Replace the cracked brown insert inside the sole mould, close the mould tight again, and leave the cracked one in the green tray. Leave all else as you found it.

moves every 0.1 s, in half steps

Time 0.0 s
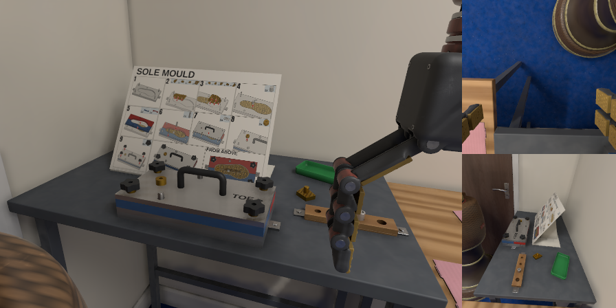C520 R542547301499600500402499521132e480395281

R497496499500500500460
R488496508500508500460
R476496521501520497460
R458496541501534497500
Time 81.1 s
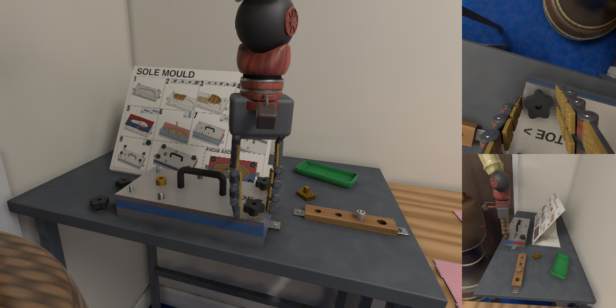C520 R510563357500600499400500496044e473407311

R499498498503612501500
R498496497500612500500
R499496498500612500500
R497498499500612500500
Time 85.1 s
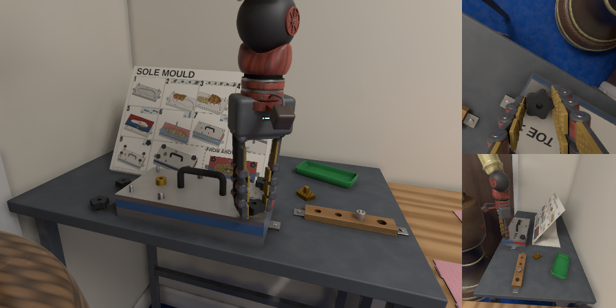C520 R510563357500600500404500472033e473407310

R498496497499388498500
R498496497499388498500
R498496497499388498500
R498496497501388497500
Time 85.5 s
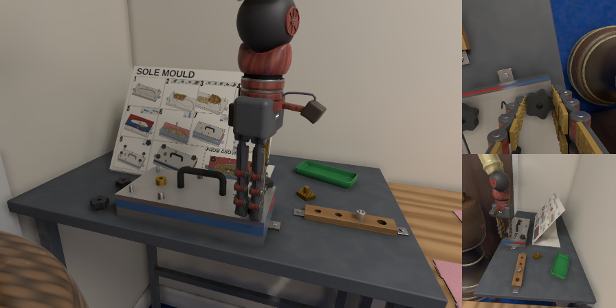C520 R510563357499600500467500406033e473407310

R498496497501394497511
R498496497501430497500
R498496497502472499500
R498496497500494500500
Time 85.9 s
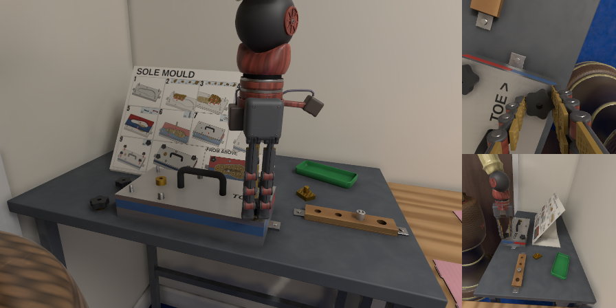C520 R510563357500600500509500400035e473406310

hold
hold
hold
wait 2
R499498498502546499500
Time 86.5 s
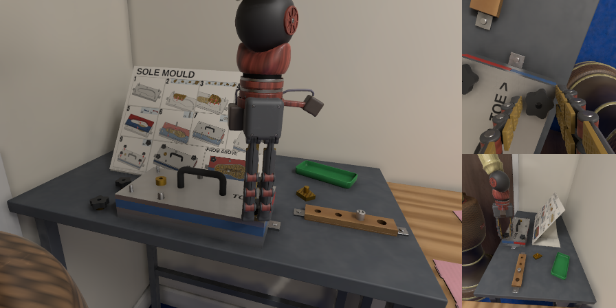C520 R510563357500600500508500400044e473406310

R499498498502592499500
R499498498500610500500
R499496498500612500500
R499496498500612500500
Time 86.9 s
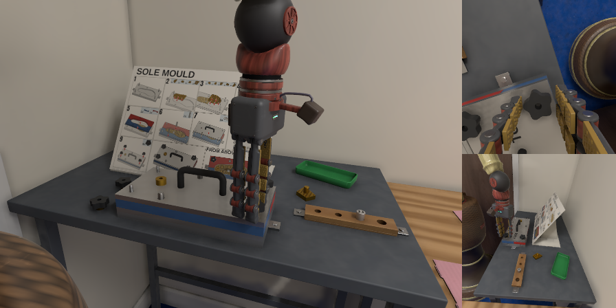C520 R510563357500600500438500421044e472407310

R499496498501612502500
R499498498501612502500
R499498498500612500500
R499496498500612500500
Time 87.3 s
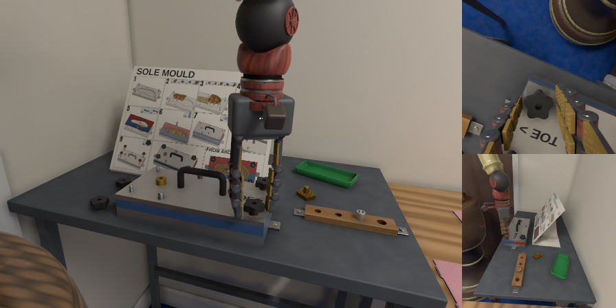C520 R510563357500600500400500493044e473407310

R499496498500612500500
R499496498500612500500
R498498497500612500500
R498496497501612502500
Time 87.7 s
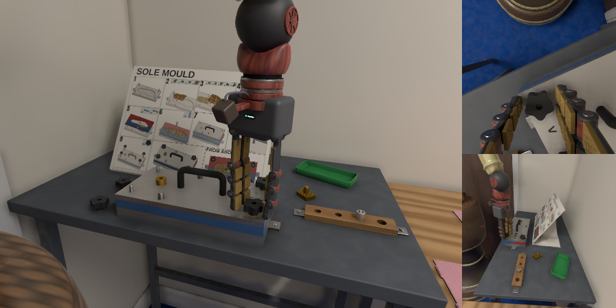C520 R510563357500600499422500562044e473407311

R499496498503612501500
R497496499500612500500
R496498498500612500500
R497498499500612500500
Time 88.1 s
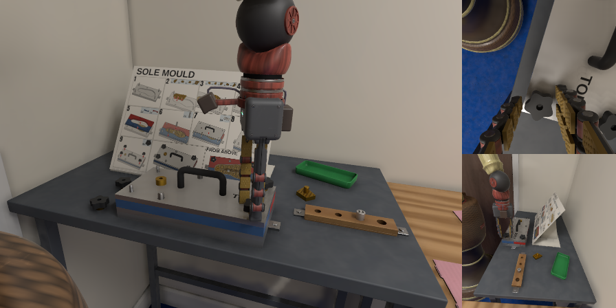C520 R510563357500600500504500600044e473407310

R499496498501612502500
R499496498501612502500
R499496498500612500500
R499498498500610500500
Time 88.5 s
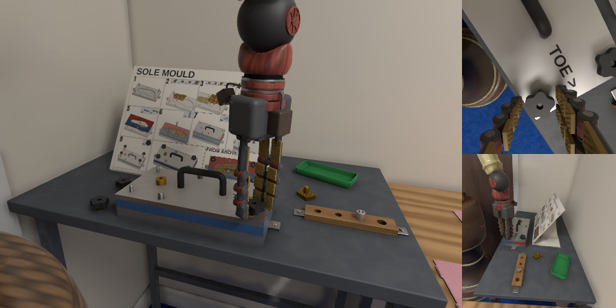C520 R510563357499600500577501563044e473407310

R497498499502610499479
R497496499500612500500
R499496498500604500500
R499498498500566500500
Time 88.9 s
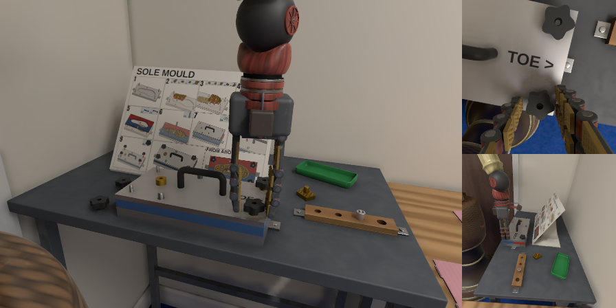C520 R510563357500600500599500488040e473406310

hold
hold
hold
hold
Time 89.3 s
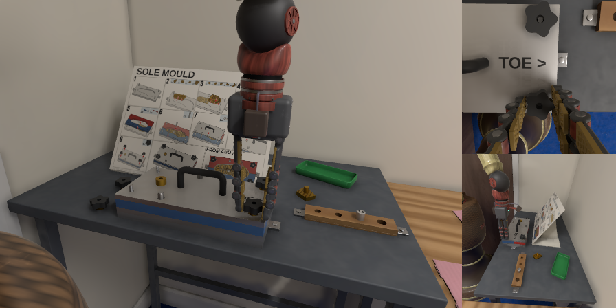C520 R510563357500600500597500477033e473407310

hold
R499496498502454499500
R499496498502408499500
R499496498499390498500
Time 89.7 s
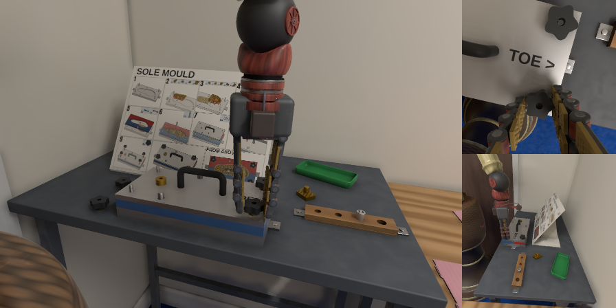C520 R510563357499600500599501511033e473407310

R497496499499388498500
R497496499502388499500
R497496499502388499500
R497496499500388500500
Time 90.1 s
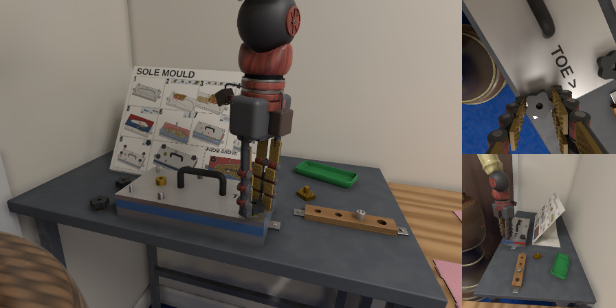C520 R510563357499600500559501581033e473407310

R497496499500388500500
R496496498502388499500
R496496498502388499500
R496496498500388500500
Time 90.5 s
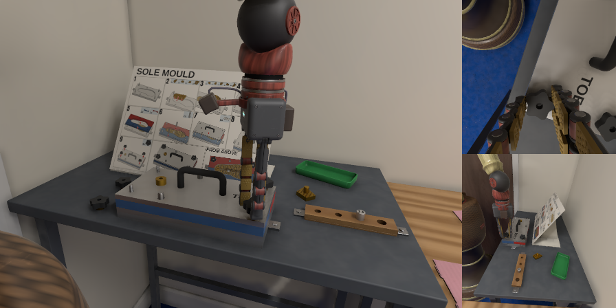C520 R510563357499600500490500599033e473407310

R496496498500388500500
R496496498500388500500
R496496498500388500500
R496496498499388498500
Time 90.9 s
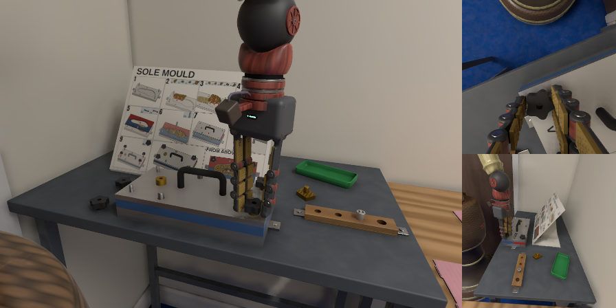C520 R510563357500600500419500559033e473407310

R496496498499388498500
R496496498500388500500
R496496498499388498500
R496496498501388497500
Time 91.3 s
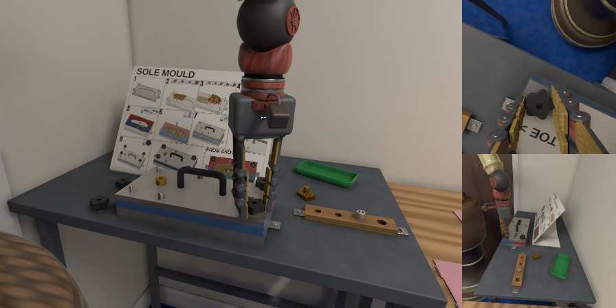C520 R510563357500600499405500469033e473407310

R496496498502388499500
R498496497499388498500
R498496497501388497500
R498496497502388499500
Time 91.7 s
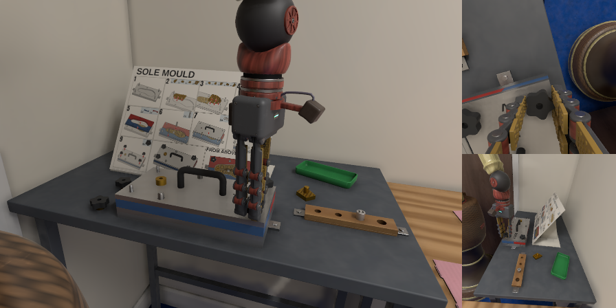C520 R510563357500600500459500409033e472406310

R498496497500396500511
R498496497500432500500
R498496497502472499500
hold
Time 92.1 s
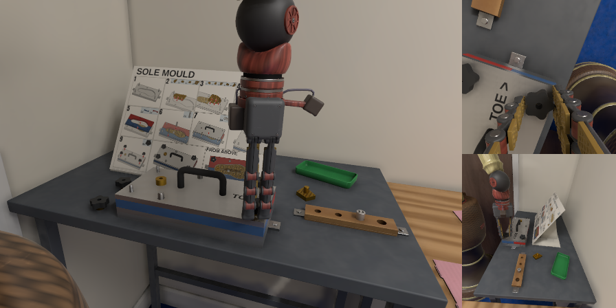C520 R510563357500600500510500401039e472406310

hold
R497498499500500500500
hold
hold
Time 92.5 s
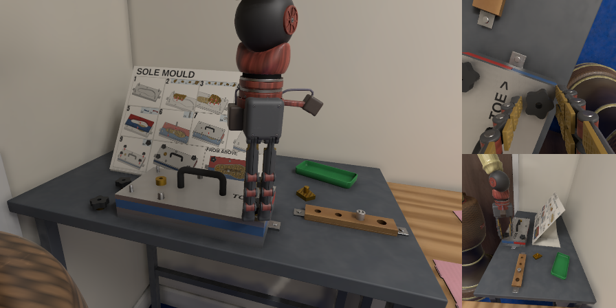C520 R510563357500600500511500401044e472406310

hold
R499496498500546500500
R499496498500592500500
R499498498500610500500
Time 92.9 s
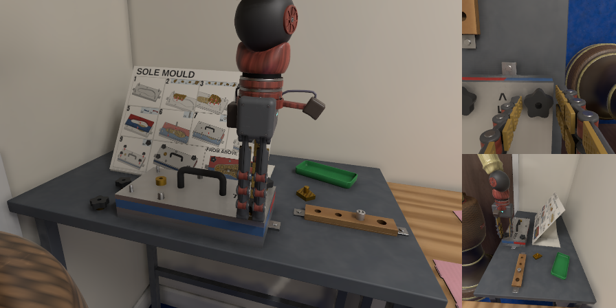C520 R510563357500600500468500405044e472406310

R499498498500612500500
R499496498500614500500
R499496498500612500500
R499496498500612500500
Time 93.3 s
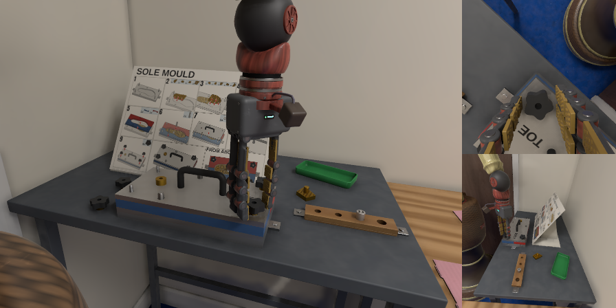C520 R510563357500600499413500452044e472406310

R499498498501612502500
R499496498503612501500
R499496498500612500500
R499496498500612500500
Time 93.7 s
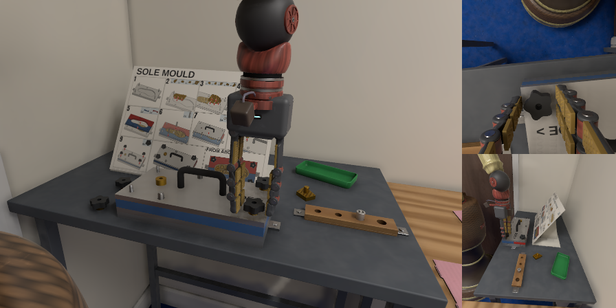C520 R510563357500600499409500542044e472406310

R499498498500612500500
R498498497500612500500
R498496497501612502500
R499496498501612502500
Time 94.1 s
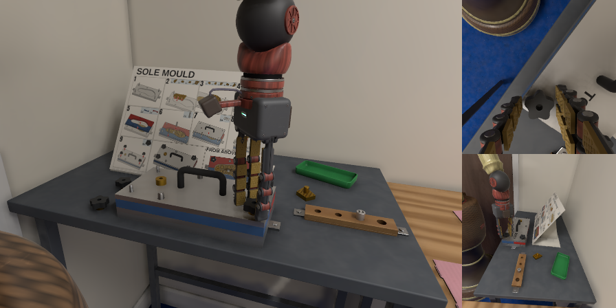C520 R510563357500600500461500592044e473406310

R499496498500612500500
R497498499500610500500
R497498499502610499500
R499496498500612500500
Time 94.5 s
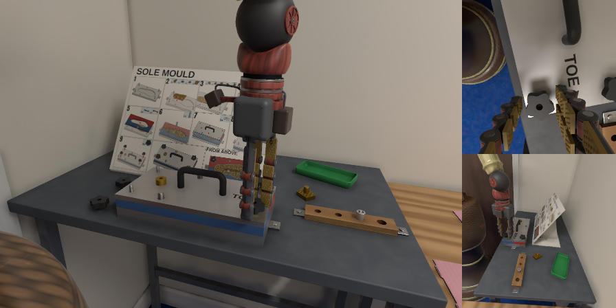C520 R510563357500600500542500591044e472406310

R498496497501612502500
R499496498500612500500
R499498498500612500479
R497498499502612499500
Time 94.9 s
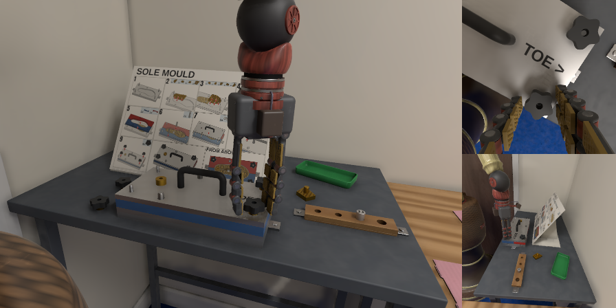C520 R510563357500600500598500519044e473406310

R497496499502604499500
R497496499500566500500
hold
R499498498
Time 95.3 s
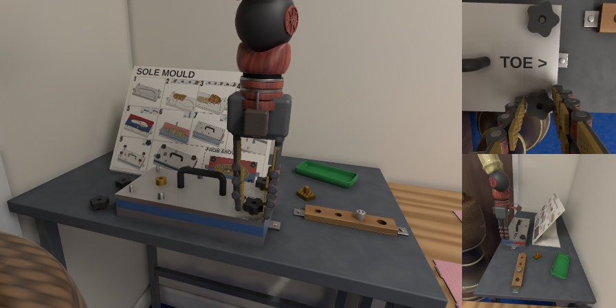C520 R510563357500600500598500479035e472406310

hold
hold
hold
R499496498500454500500
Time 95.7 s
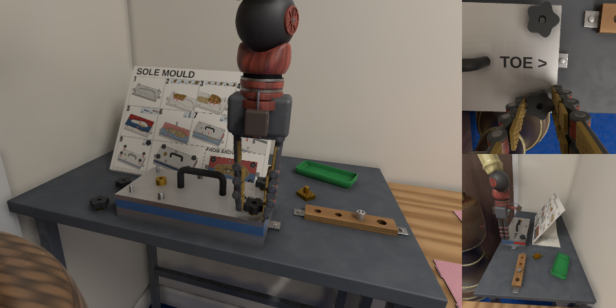C520 R510563357500600500599500483033e472406310

R499496498500408500500
R499496498500390500500
R499496498500388500500
R497496499502388499500
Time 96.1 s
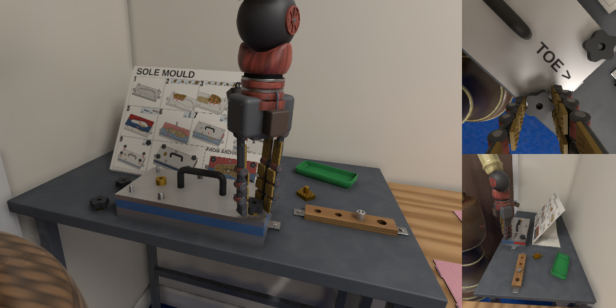C520 R510563357499600500580500561033e473406310

R497496499502388499500
R497496499500388500500
R497496499499388498500
R496496498502388499500
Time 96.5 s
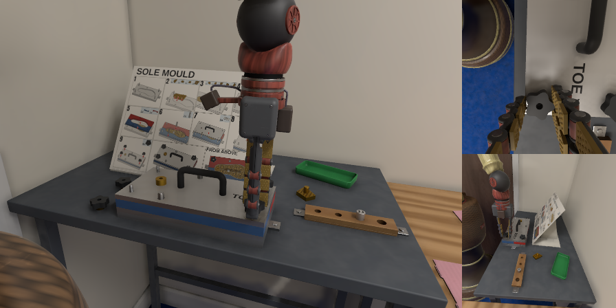C520 R510563357500600500508500600033e473407310

R496496498500388500500
R496496498500388500500
R496496498500388500500
R496496498500388500500
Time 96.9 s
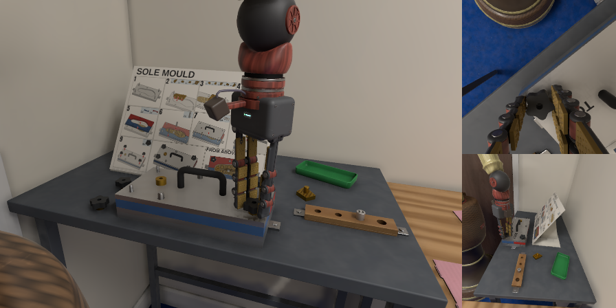C520 R510563357500600500440500580033e473406310

R496496498500388500500
R496496498499388498500
R496496498499388498500
R496496498499388498500
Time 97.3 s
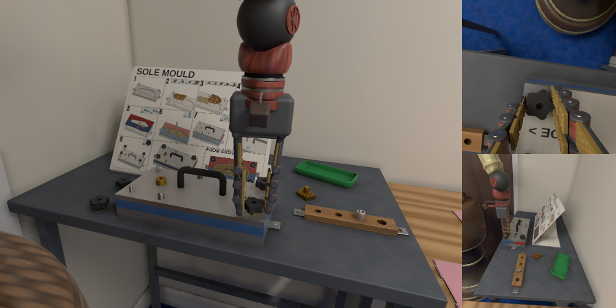C520 R510563357500600500400500498033e472406310

R496496498499388498500
R496496498501388497500
R496496498501388497500
R496496498501388497500
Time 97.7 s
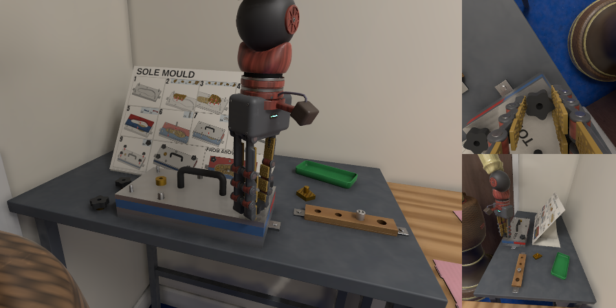C520 R510563357500600500435500424033e472406310

R496496498501388497500
R498496497501388497500
R498496497500394500511
R498496497500432500500
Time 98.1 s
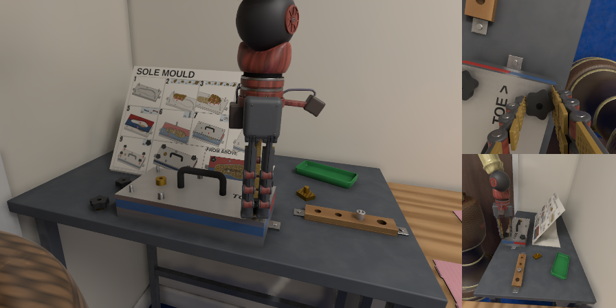C520 R510563357500600500507500400033e472406310

R498496497502472499500
R498496497502492499500
hold
hold
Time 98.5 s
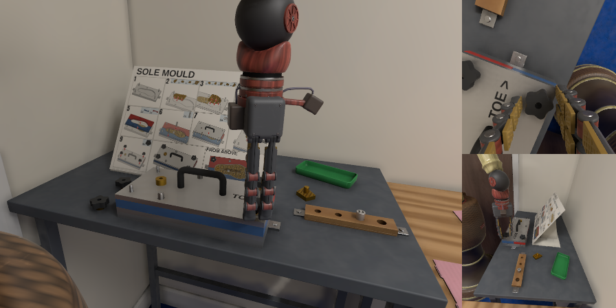C520 R510562357500600500513500401044e472406310

hold
hold
hold
R499496498500546500500
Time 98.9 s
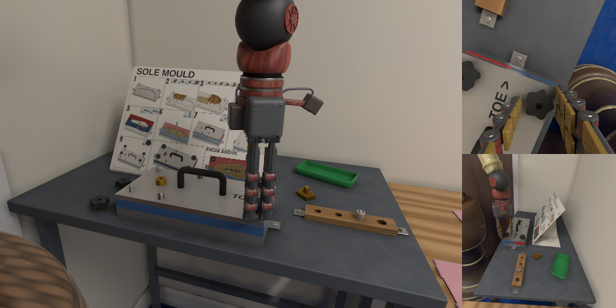C520 R510562357500600500509500400044e472406310

R499496498500594500500
R499498498500612500500
R499498498500612500500
R499498498500612500500
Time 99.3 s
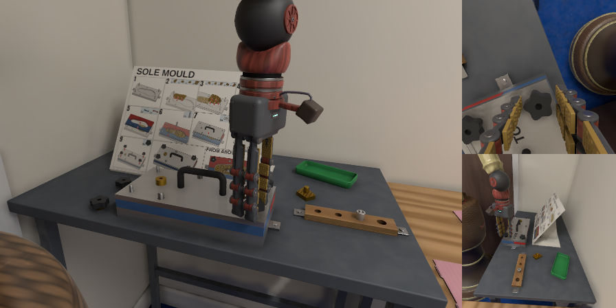C520 R510563357500600500441500419044e472406310

R497496499500612500500
R498496497501612502500
R499496498501612502500
R499498498500612500500
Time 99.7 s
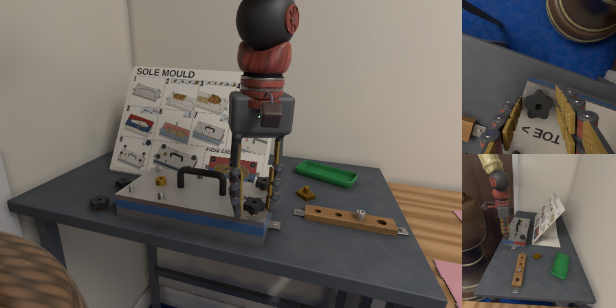C520 R510563357500600500400500500044e472406310

R499498498500612500500
R499496498500612500500
R499496498500612500500
R497496499500610500500
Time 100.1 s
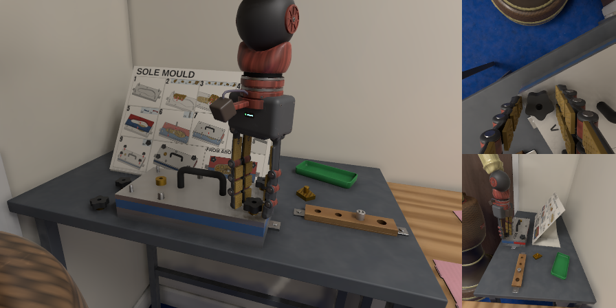C520 R510563357500600499433500574044e472406310

R496496498502610499500
R499496498502612499500
R498498497501612502500
R499498498501612502500
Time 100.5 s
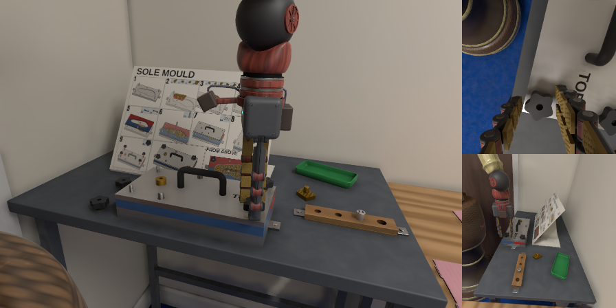C520 R510563357499600500510500600044e472406310

R499496498500612500500
R499496498500612500500
R497498499501612502500
R497498499503612501500
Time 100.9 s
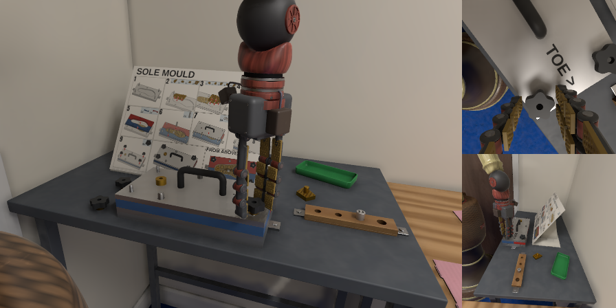C520 R510563357499600500581501559044e473406310

R499496498500612500479
R498496497500612500500
R499496498500604500500
R499496498500564500500
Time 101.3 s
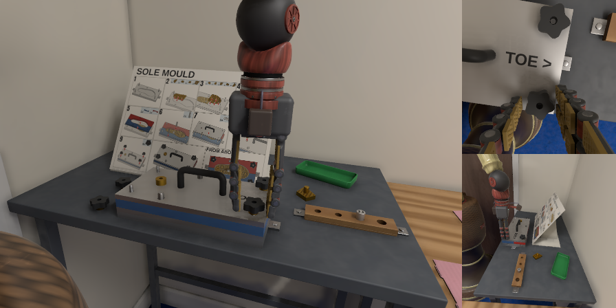C520 R510562357500600500599500486043e472406310

R499498498500524500500
R497498499
hold
hold
